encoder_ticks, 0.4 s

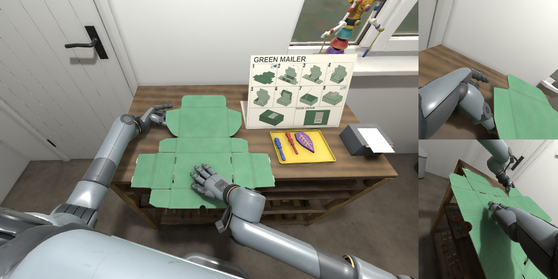R joints 20 36 -76 115 0 -45 39, 367 77 754, 9 12 -99, 58 80 15, 30, tips 57 103 74, 33 143 96, 6 156 97, -22 146 95. L joints 7 27 8 80 83 -36 13, 646 341 814, 44 -81 -38, -88 -48 0, 71, tips 16 13 122, 29 -105 124, 6 -44 75, -13 -40 67. Torso joints 653. Base. Head 15 52. Camera 122 19 1401, 59 16 -79, 26 -97 0
2271,2452,1185,3359,2046,1531,2488,30,57,103,74,33,143,96,6,156,97,-22,146,95,2126,2351,2135,2958,2997,1638,2200,71,16,13,122,29,-105,124,6,-44,75,-13,-40,67,653,0,0,2048,2219,2640

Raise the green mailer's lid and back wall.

2264,2435,1177,3311,2042,1554,2487,18,57,103,74,33,143,96,6,151,103,-22,144,97,2130,2351,2137,2952,3002,1636,2195,71,17,13,122,29,-105,124,6,-44,75,-13,-39,67,652,0,0,2048,2219,2640
